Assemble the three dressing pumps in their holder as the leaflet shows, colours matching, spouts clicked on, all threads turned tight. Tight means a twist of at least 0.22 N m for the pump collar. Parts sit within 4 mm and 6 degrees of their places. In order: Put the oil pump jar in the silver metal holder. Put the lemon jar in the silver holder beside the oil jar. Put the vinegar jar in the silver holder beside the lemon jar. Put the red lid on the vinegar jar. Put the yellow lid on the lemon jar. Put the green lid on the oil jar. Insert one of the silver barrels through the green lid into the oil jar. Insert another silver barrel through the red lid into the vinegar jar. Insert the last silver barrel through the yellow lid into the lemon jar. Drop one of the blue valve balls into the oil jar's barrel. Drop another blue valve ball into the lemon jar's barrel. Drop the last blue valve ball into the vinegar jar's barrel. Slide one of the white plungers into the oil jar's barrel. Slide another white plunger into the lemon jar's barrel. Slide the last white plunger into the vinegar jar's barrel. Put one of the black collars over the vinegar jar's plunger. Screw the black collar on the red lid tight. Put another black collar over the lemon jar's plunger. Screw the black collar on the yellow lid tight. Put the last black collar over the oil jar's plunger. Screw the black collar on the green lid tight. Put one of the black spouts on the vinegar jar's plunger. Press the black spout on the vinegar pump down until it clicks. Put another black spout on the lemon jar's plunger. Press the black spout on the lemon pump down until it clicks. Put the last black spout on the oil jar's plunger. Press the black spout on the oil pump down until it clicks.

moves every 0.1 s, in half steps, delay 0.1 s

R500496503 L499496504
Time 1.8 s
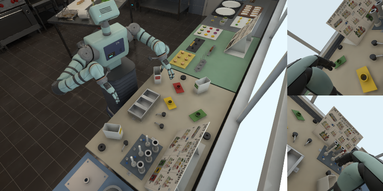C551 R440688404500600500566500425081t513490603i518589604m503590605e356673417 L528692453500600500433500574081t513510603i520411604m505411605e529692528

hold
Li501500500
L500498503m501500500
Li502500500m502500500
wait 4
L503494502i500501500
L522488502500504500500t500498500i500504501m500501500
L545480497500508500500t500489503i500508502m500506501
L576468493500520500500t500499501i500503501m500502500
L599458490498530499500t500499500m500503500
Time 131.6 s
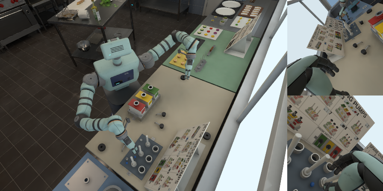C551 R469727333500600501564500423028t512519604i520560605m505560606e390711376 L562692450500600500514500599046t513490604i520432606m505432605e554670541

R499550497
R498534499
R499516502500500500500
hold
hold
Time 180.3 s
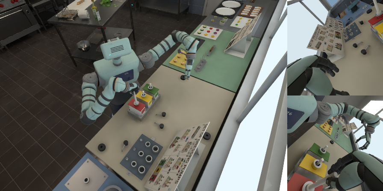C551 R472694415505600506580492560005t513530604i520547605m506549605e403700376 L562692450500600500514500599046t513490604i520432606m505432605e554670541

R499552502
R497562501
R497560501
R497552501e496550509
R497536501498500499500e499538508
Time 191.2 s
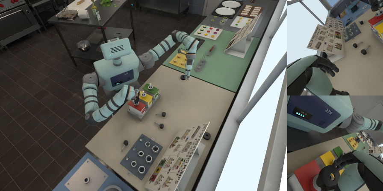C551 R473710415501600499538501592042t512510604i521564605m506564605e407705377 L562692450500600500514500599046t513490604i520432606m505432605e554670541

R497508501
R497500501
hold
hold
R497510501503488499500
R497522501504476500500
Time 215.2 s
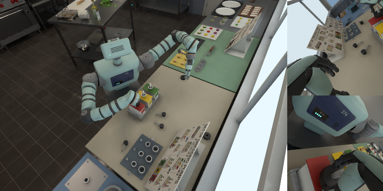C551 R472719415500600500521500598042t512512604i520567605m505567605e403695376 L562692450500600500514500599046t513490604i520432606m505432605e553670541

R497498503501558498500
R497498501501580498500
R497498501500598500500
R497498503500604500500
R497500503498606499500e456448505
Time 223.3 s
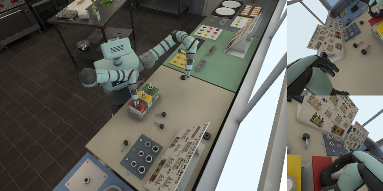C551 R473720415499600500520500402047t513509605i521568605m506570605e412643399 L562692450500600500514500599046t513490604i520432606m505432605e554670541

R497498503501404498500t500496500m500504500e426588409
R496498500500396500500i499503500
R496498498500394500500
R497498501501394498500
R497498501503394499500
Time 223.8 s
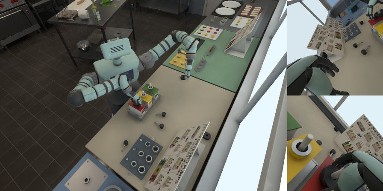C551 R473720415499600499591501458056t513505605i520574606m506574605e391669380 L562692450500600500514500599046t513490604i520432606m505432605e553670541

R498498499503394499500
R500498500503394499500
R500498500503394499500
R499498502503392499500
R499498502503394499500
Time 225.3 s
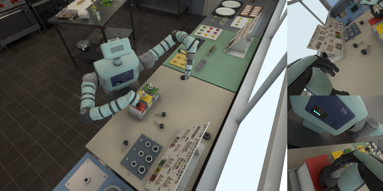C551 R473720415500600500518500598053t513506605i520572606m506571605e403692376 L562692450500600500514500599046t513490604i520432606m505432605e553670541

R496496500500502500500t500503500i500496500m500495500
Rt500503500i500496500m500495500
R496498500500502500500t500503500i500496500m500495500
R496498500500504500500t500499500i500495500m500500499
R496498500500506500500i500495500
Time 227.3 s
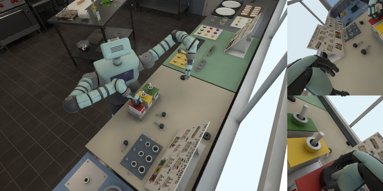C551 R473720415500600500596500470041t513512605i520564605m505565605e389669380 L562692450500600500514500599046t513490604i520432606m505432605e554670541

hold
R497498501500512500500
R497498501500524500500
R497498501500526500500
R497500501500526500500
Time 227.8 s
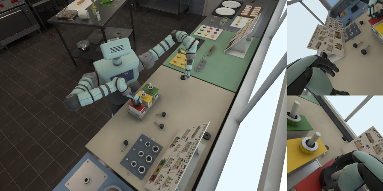C551 R473720415500600500590500457041t513512605i520564605m505565605e392665381 L562692450500600500514500599046t513490604i520432606m505432605e553670541

R497500501498528499500
R497498501498528499500
R497500501500526500500
R497500501500526500500
R497500501500526500500
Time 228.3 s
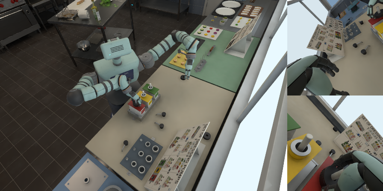C551 R473720415501600500576500435040t513512605i520564605m505565605e398658385 L562692450500600500514500599046t513490604i520432606m505432605e554670541

R497500501500526500500
R497500501500528500500
R497500501499528502500
R497500501499526502500
R497500501500526500500
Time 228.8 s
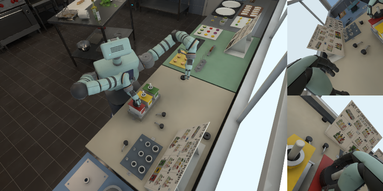C551 R473720415500600500557500418040t512512605i520564605m505566605e404651391 L562692450500600500514500599046t513490604i520432606m505432605e554670541

R497500501500526500500m499477492
R497500501500528500500
R496500500500528500500
R496500500500528500500t509540486
R496500500500528500500e524488521
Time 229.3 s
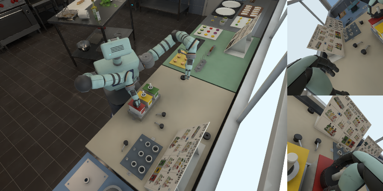C551 R473720415500600500535500406040t508512604i521563605m505566605e410645397 L562692450500600500514500599046t513490604i520432606m505432605e554670541

R496500500500526500500t512540486
R496498500500490500500
Rt514540485m499477491
hold
hold
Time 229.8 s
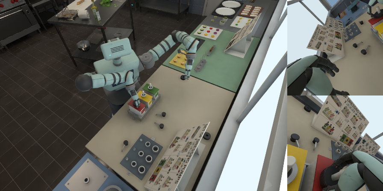C551 R473720415500600500535500406040t511511604i521563605m507565605e410645397 L562692450500600500514500599046t513490604i520432606m505432605e554670541

hold
R497498501500498500500t510538488i497482495m498480493
R497498501500494500500t505518498i498492499m499490498
R497498501500490500500t499500500i500501500m501500500
R497498501500490500500t500499500m501501500
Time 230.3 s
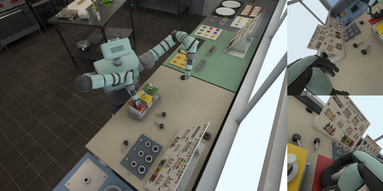C551 R473720415500600500540500408043t511509605i521564605m506566605e409646396 L562692450500600500514500599046t513490604i520432606m505432605e554670541

R497498503500490500500t500499500i500501500m500502500
R497498503501490498500t500499500i500502500m500502500
R497498501t500497499i500504500m500504500
R498498499500498500500t501493499i500510500m500509500
R497496501t501495500i499507500m499507500
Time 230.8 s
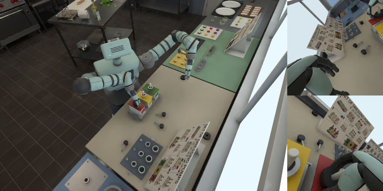C551 R473720415501600500546500411050t511506604i521568605m507570605e407648394 L562692450500600500514500599046t513490604i520432606m505432605e554670541

R497496501t501499501m499503500
R497492501m499499500
R497474501t501502500
R496450500
R493426497
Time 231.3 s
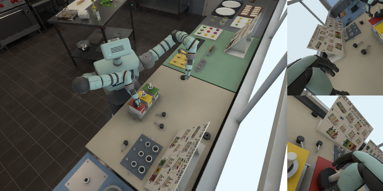C551 R473716415500600500546500411057t512504605i520574605m506574605e406647394 L562692450500600500514500599046t513490604i520432606m505432605e554670541

R488412488
R465428465
R443452441
R430470429
R427480427500502500500
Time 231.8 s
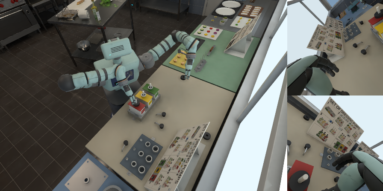C551 R462698403501600500546500411057t512505604i520574605m505574605e382645394 L562692450500600500514500599046t513490604i520432606m505432605e554670541

R422484432
R421482436
R416480442
R412480447
R409476454499502502500
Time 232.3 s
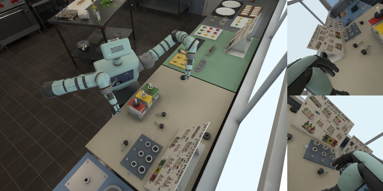C551 R443694387501600500546500411057t512505604i520574605m505574605e360654395 L562692450500600500514500599046t513490604i520432606m505432605e553670541

R407474463
R404472474
R400470484499502502500
R399470492
R400470499
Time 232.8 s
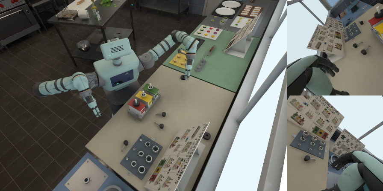C551 R413686379501600500544499410057t512505604i520574605m505574605e332668410 L562692450500600500514500599046t513490604i520432606m505432605e554670541

R402472506
R405474509
R417476512
R432480512
R449484508501502503500
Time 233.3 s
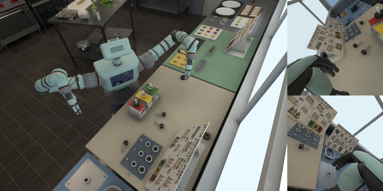C551 R391681381501600500544499410057t512505604i520574605m505574605e322677423 L562692450500600500514500599046t513490604i520432606m505432605e554670541

R465488505
R483492504
hold
hold
hold
hold
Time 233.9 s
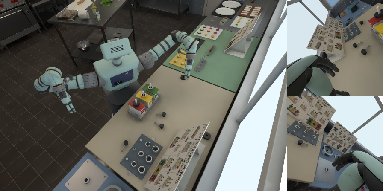C551 R385679381500600500544500410057t512505604i520574605m505574605e320679427 L562692450500600500514500599046t513490604i520432606m505432605e554670541

hold
R501498503
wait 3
B502501505
B508503518
B516505535
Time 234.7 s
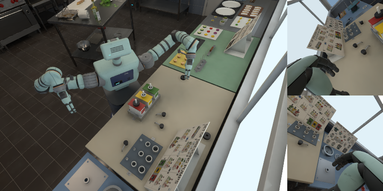C551 R386679381500600500545500411057t512505604i520574605m505574605e323679423 L563691451500600500513500599046t513490604i520432606m505432605e554670543

B523507550
B526509557
B526509557
B522508549
B516506535
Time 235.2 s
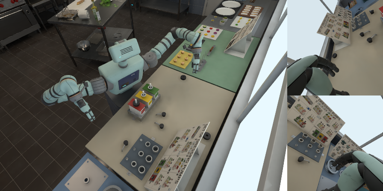C551 R422679364499600501561501421057t512505604i520574605m505574605e351679394 L581692468500600500494500600046t513490604i520432606m505432605e553670557

B508503517
hold
hold
hold
hold
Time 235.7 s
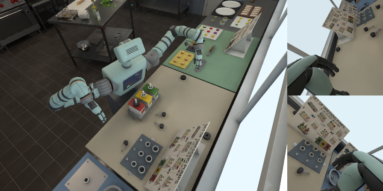C551 R429679363500600500565500424057t512505604i520574605m505574605e356679390 L583691474500600499489501599046t513490604i520432606m505432605e552670560

hold
hold
hold
hold
hold
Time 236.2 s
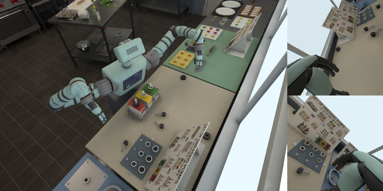C551 R430679363500600500565500424057t512505604i520574605m505574605e356679390 L584692474500600500489500599046t513490604i520432606m505432605e553670559

L491484483t500501500i500498500m500498500
L482470461500498500500t500507500i500493500m500493500
L472456435500496500500t500511500i500489500m500489500
L465442415500496500500t500509500
L462438402500494500500
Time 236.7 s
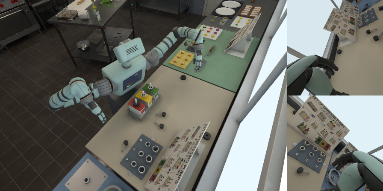C551 R429679363500600500565500424057t512505604i520574605m505574605e356679390 L580686465500600500488500599059t512496605i520425606m505425605e560671552

L459438395498492499500e559494374
L464442389498490499500e540482369
L468450384498488499500e522472368
L477464379498488499500
L490480376498488499500
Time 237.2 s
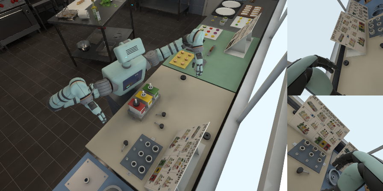C551 R429679363500600500565500424057t512505604i520574605m505574605e356679390 L570669431500600501478499598068t512501604i520420606m505421605e574666510

L503506376498486499500
L513528379497486498500
L520550389497488498500
L527570400497490498500
L532586413497490498500
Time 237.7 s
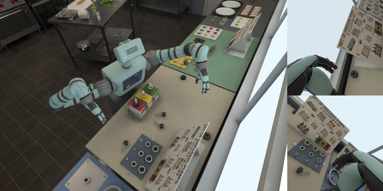C551 R429679362500600500565500424057t512505604i520574605m505574605e356679390 L573676398499600501467499594068t512501604i520420606m505420605e570669482

L535596426497492498500
L534604433497494498500
L534610440498494499500
L532614446498496499500
L531614450
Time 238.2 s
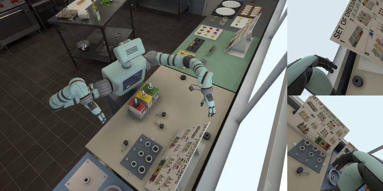C551 R429679363500600500565500424057t512505604i520574605m505574605e356679390 L581705377499600501461499592068t512501604i520420606m505420605e567684467

L527608458497498498500
L524598466
L521582473498498499500
L517566481
L514550485
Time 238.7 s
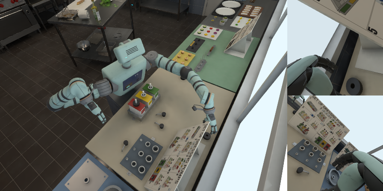C551 R429679362500600500565500424057t512505604i520574605m505574605e355679390 L587730366499600501459499591068t512501604i520420606m505420605e562695459

L511536493
L506518499
L503502502500498497500
hold
hold
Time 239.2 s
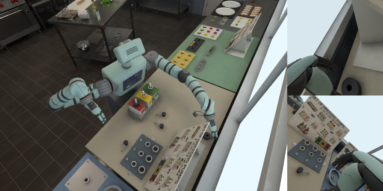C551 R429679363500600500565500424057t512505604i520574605m505574605e355679390 L589738363500600500458500591068t512501604i520420606m505420605e559699455

hold
hold
L499496507
hold
L501496506
hold
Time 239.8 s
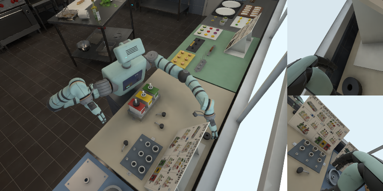C551 R429679363500600500565500424057t512505604i520574605m505574605e356679390 L589738363500600500458500591068t512501604i520420606m505420605e559699456

hold
L498510506t500497500i500502500m500503500
L498524506t500495500i500504500m500505500
L501536506t500495500
L501544506499502502500t500499500i500501500m501500500
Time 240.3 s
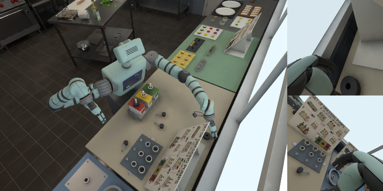C551 R429679363500600500565500424057t512505604i520574605m505574605e356679390 L589742364500600500458500591062t513498604i520423606m505424605e559702456

L498536506t500493500i500503500m500503500
L498526506t500499500i500501500m500501500
L499512504t500494500i500502500m500504500
Lt500502500m500499500
Lm500499500
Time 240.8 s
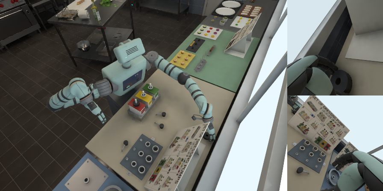C551 R429679363500600500565500424057t512505604i520574605m505574605e356679390 L589750364500600500459500591054t513493605i520426606m505427605e559706456

Lm500499500
Lt500497500i500502500m500503500
L498498503t500496500i500504500m500505500
Lt500496500i500504500m500505500
L499500504t500496500i500504500m500505500
Lt500496500i500505500m500505500
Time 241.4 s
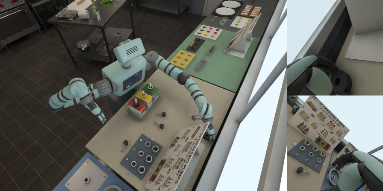C551 R429679363500600500565500424057t512505604i520574605m505574605e355679390 L589750364500600500459500591048t513491605i520430606m505431605e559706456

Lt500496500m500505500
Lt500501500i500505500m500500499
Lt500499500i500501500m500501500
Lt501489499i499504499m500505499
L499494504t501479497i499508499m500510498
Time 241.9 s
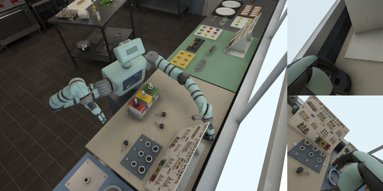C551 R429679363500600500565500424057t512505604i520574605m505574605e356679390 L589751364500600500459500591045t513491605i520434606m505433605e559706456

L498476506498498499500t502474495i499512498m500512497e504484498
L492454507498494499500
L473440519500482500500t501474494i499513497m500514496
L449434534502470501500
L433434544502460501500
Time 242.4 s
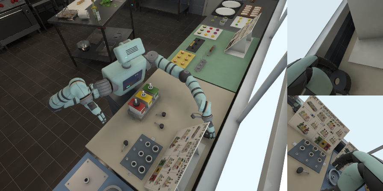C551 R429679362500600500565500424057t512505604i520574605m505574605e355679390 L586743365500600500453501588042t513488605i520435605m506434605e563701460

L423438547502452501500
L423438547502448501500
L425434545503446502500
L431434540503448502500e475428483
L438436538502456501500
